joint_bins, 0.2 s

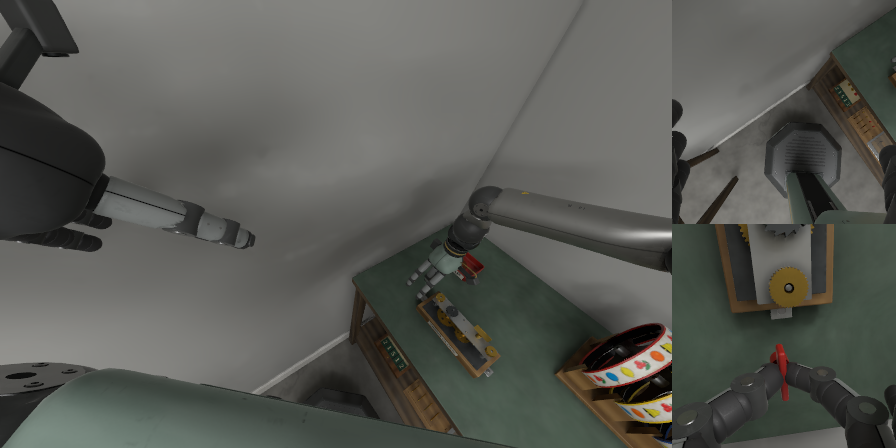R joints 88 42 -109 92 -68 3 11, 523 -235 110, -6 9 -99, -63 77 11, 0, tips 0 -9 143, 23 82 143, 0 6 146, -23 78 145. L joints 23 132 65 144 -66 67 -82, 243 195 593, 42 0 -91, 0 -100 0, 126, tips 0 76 145, 23 -74 147, 0 -74 147, -23 -74 147. Torso joints 846. Base. Camera 132 12 751, 66 10 -74, 15 -99 0

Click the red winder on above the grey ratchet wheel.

135 152 131 159 119 124 134 0 128 128 128 128 129 128 128 128 128 128 128 128 128 128 128 128 128 128 128 255 128 128 128 128 128 128 128 128 128 128 128 128 128 128 128 128
